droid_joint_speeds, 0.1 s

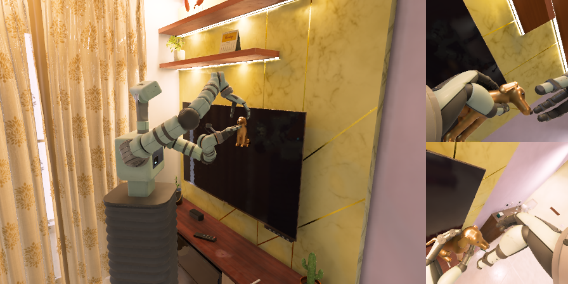R joints 115 36 -52 70 125 -141 135, 501 -44 1545, 8 19 -98, 91 -41 0, 76, tips 13 -5 105, 18 84 105, 3 84 106. L joints 64 14 -45 108 101 110 -58, 512 3 1489, 81 -43 39, -44 -90 -6, 32, tips 12 -19 104, 16 -62 105, 2 -65 105. Torso joints 448. Camera 497 -1324 1672, -10 98 -20, 99 10 1

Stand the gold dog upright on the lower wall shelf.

[-0.25, 0.66, 0.23, 0.59, 0.24, 0.06, -0.38, 0.06, 0.000, 0.000, 0.000, 0.000, 0.000, 0.000, 0.000, 0.000, 0.000, 0.13, 0.04, 0.33, 0.22, -0.07, 0.18, -0.62, 0.79, -0.011, -0.001, 0.000, 0.000, 0.000, 0.000, 0.000, 0.000, 0.000, 0.000]
